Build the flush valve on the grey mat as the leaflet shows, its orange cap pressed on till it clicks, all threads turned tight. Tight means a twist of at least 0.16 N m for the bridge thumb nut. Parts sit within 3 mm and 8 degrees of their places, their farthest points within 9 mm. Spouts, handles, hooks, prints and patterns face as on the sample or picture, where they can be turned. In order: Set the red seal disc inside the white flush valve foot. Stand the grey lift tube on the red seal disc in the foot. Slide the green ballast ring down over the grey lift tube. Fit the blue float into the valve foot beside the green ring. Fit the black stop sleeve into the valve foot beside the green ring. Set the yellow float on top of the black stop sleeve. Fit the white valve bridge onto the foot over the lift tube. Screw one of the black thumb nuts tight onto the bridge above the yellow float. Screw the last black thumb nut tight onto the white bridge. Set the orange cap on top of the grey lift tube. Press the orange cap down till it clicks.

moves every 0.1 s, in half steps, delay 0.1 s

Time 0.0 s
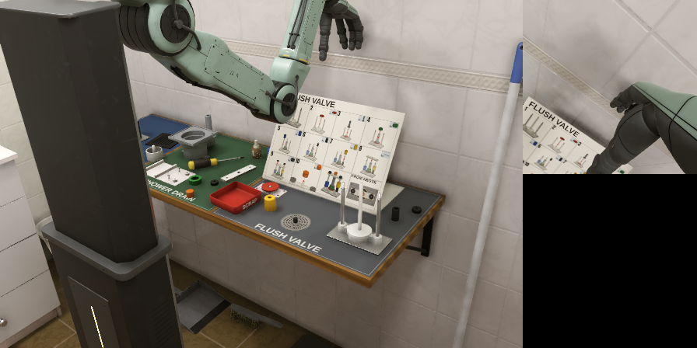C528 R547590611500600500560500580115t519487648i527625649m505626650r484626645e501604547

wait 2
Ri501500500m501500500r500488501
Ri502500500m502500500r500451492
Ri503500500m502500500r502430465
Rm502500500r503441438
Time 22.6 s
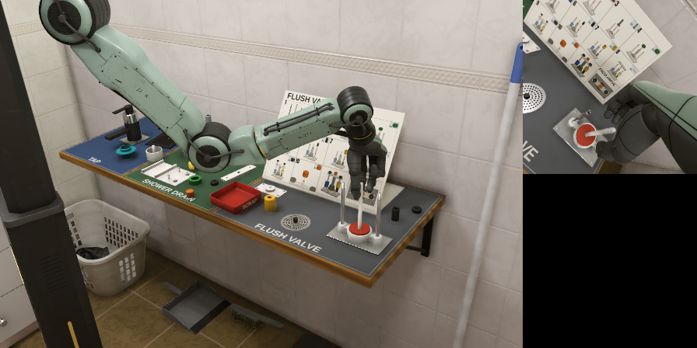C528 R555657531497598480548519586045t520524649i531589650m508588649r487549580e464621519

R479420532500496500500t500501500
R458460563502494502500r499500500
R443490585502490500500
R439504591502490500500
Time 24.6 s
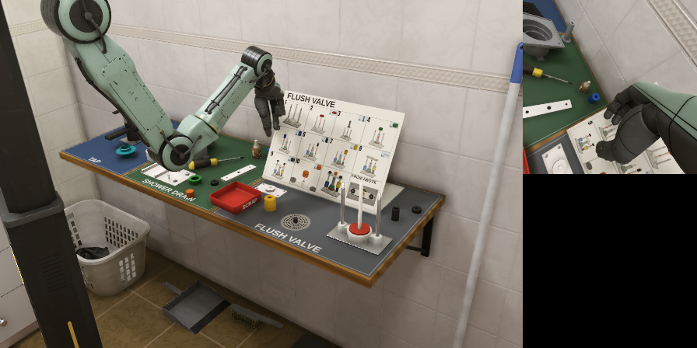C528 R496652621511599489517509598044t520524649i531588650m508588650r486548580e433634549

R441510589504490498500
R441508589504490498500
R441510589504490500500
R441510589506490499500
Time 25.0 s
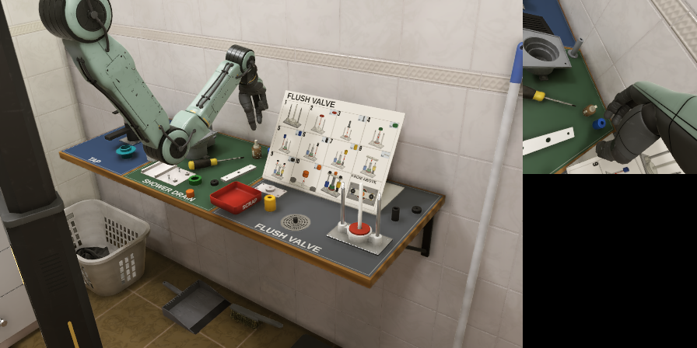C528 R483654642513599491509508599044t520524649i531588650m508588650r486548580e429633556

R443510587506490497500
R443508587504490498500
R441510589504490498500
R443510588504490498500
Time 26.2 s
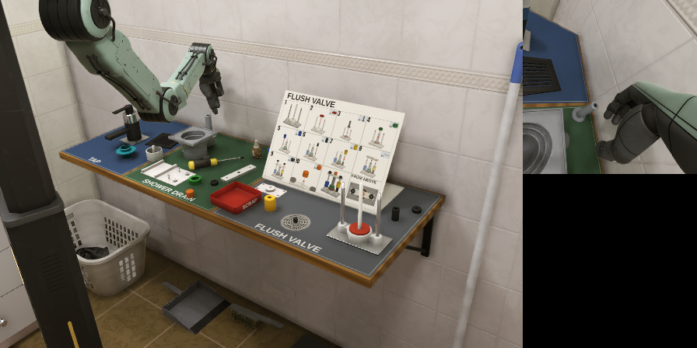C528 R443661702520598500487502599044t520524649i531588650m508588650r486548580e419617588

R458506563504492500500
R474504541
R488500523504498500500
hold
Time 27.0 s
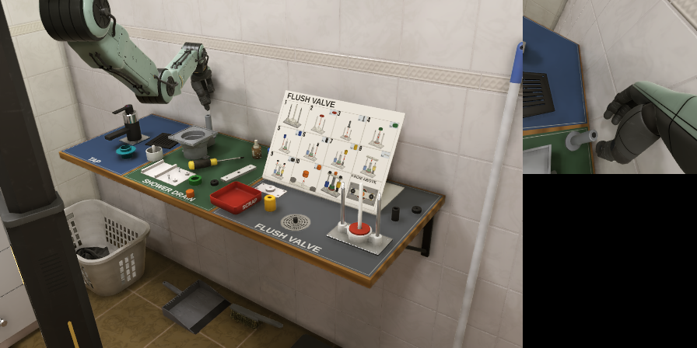C528 R435662715520598504482500598044t520524649i531588650m508588650r486548580e416607599

R502532498t500505500i500495500m500495500
R502538498t500505500i500495500m500495500
R502540498500498500500t500505500i500495500m500495500
R502538498t500504500i500495500m500495500
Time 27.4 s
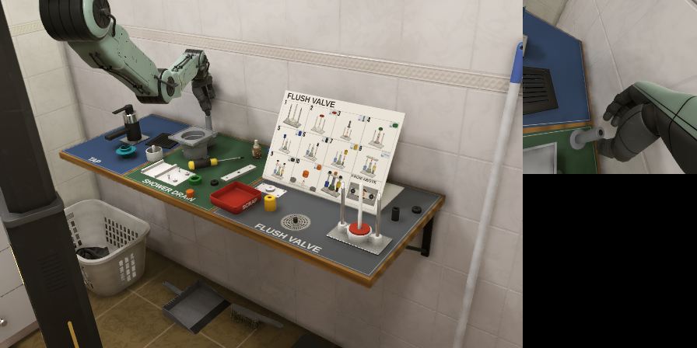C528 R435669714520598504481500598034t520529649i531583650m508583650r486548580e416607599

R502534500500500500500t500505500i500495500m500495500
R500526500t500505500i500495500m500495500
R500516500t500505500i500495500m500495500
Rt499505500i500495500m500494500
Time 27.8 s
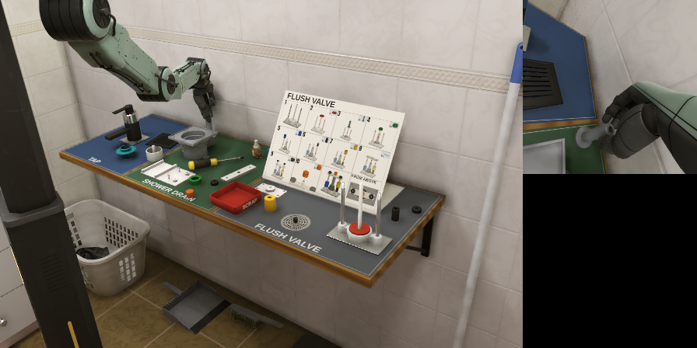C528 R435676714520598504481500598022t520535649i531576650m508576650r486548580e417605600

R500500500t499505500i500495500m500494500
Rt500500499i500499500m500494500
Rt501505498i499498499m500498498
Rt501511496i499496498m500497497r500500497
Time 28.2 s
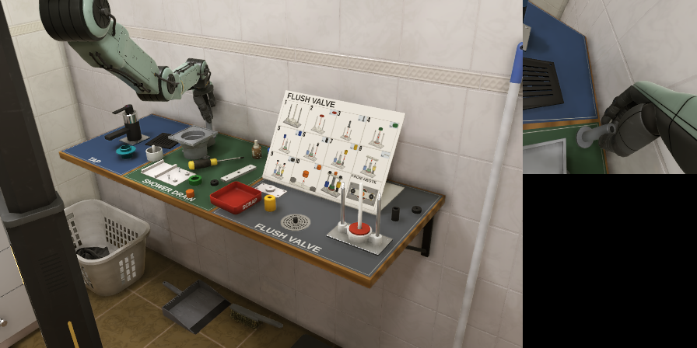C528 R435676714520598504481500598017t520536649i531573650m508571651r486548580e417605600

Rt501512497m500498498r500500496
Rt500510498
Rm500496499r500500497
Ri499495499m500496498r500500497
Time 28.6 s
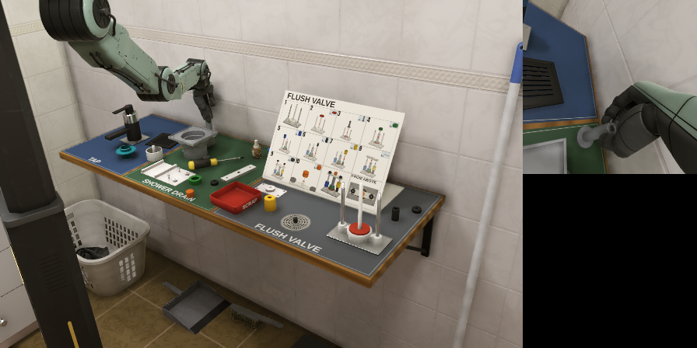C528 R435677714520598504481500598015t520538648i531573650m508573650r486548576e417605600

Rm500495498r500500497
Rr500501497
Rt501510497r500501497
Rr500501497
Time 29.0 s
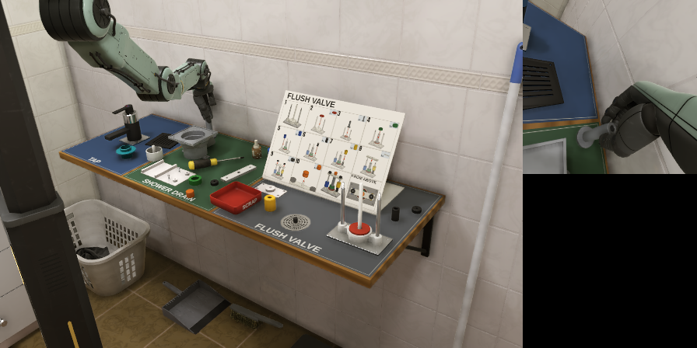C528 R435676714520598504481500598015t520538649i531573650m508572650r486549572e417605600

Rr500501497
Ri499494498r500501497
Rt501510497r500501498
R500492498t501511497r500501499
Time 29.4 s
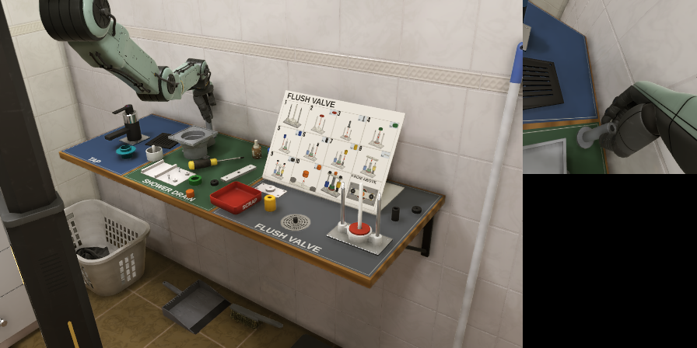C528 R435676714520598504481500598015t520538648i531573650m508572650r486550568e417605600

R500478498m500495498
R505462491m500494498
R514448478500502500500t501512497
R523442467500504500500
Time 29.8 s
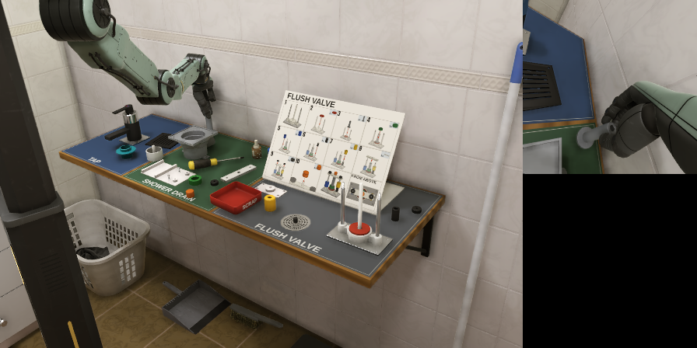C528 R436670713520598504481500598015t520538648i531573650m508572650r486551568e417607599

R533450450498506500500m499494497
R542460437498508500500
R547462427498510500500
R552460420498510500500
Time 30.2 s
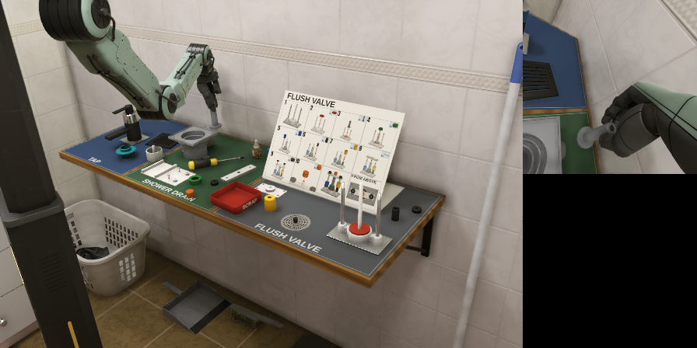C528 R444660701520598503486500599015t520539648i531573650m508572650r486551568e418616590

R555460416498510500500
R555460416498510500500
R557458415498510500500
R557458415498512500500
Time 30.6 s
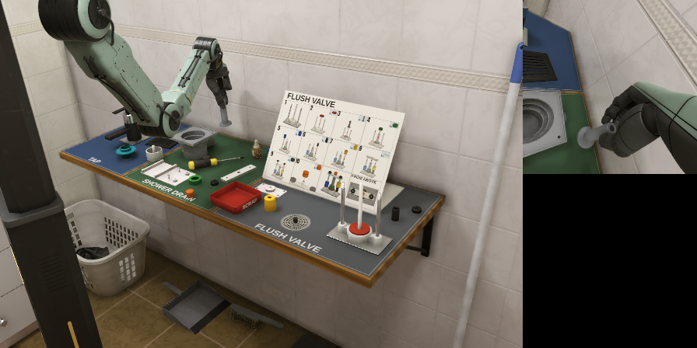C528 R456651683521598502494499600015t520539648i531573650m508572649r486551568e421624578

R555460416498512500500
R555460416498510500500
R557460415498510500500
R557462415496510500500
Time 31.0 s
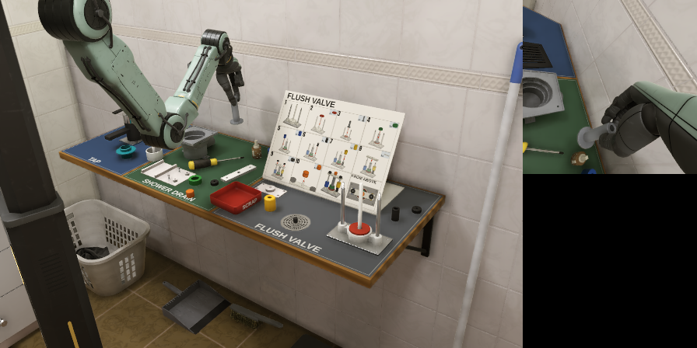C528 R468641664521598501502499600015t520539648i530573650m508572649r486551568e424628569

R557466413496510500500
R559466413498512500500
R559470413498512500500
R559474411498510500500
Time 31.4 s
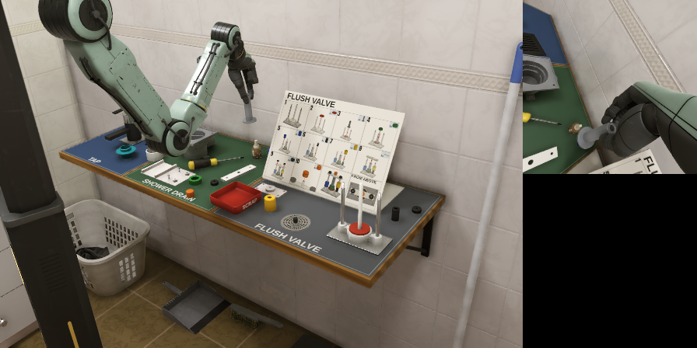C528 R480634645520598499510499599015t520539648i530573650m508572649r486551568e429630562

R559476411498510500500
R559476411498512500500
R561480411498512500500
R561484411498512500500
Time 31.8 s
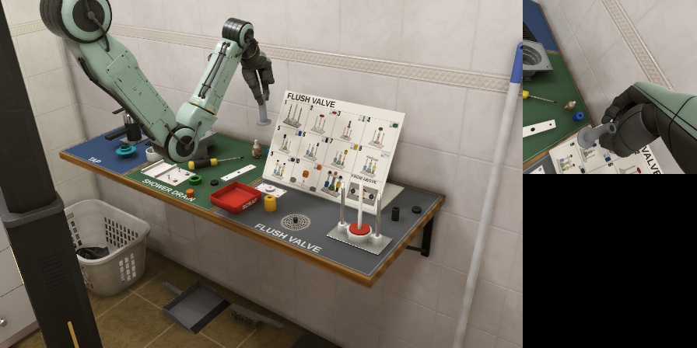C528 R493628625520598497518499598015t520539648i531573650m508572649r486551568e435631555

R561486409498510500500
R561488409498510498500
R561490411498512498500
R559494411498512500500
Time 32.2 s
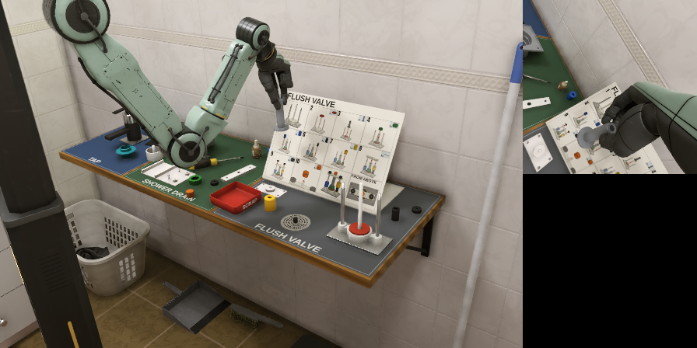C528 R506626604520598495526499596015t520539648i530573650m508572649r486551568e440631548

R559498409498512500500
R559500409498512500500
R559502409498510500500
R559504411500510500500t500512497i499494498m500495498
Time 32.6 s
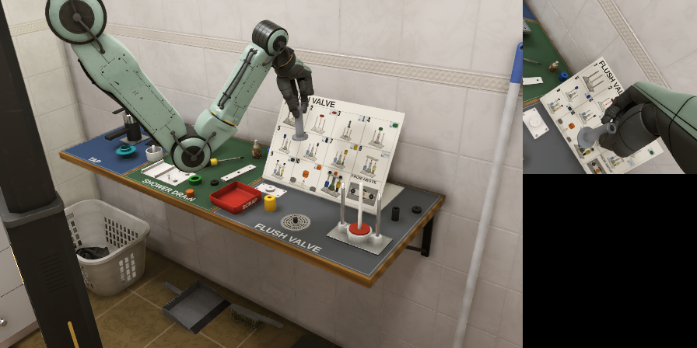C528 R520625584519598493535500594015t520539648i531573650m508572649r486551568e446630540

R559506411500512498500
R559508411498512498500
R559508411498512500500
R559508409500512500500
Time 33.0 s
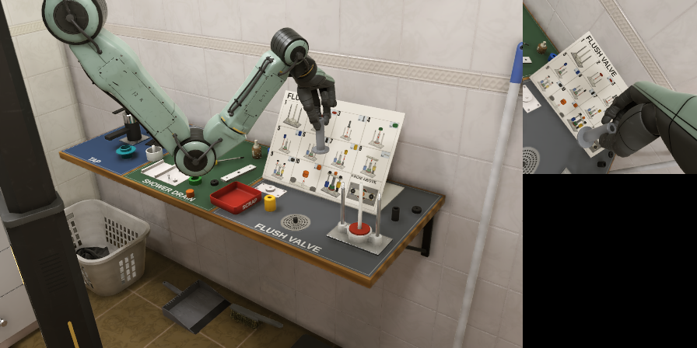C528 R533627564518598491543500590015t519538649i530573650m508572650r486551568e451629531

R559508409500510498500
R559508411498510498500
R555508416498512498500
R552506420500510498500
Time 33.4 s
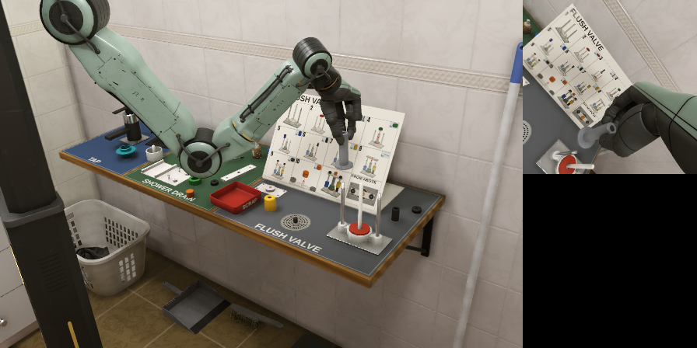C528 R546629543517598490550500587015t519538649i530573650m508572650r486551568e457626523

R540506437500508500500
R528504459498506498500
R514502480
R503498494
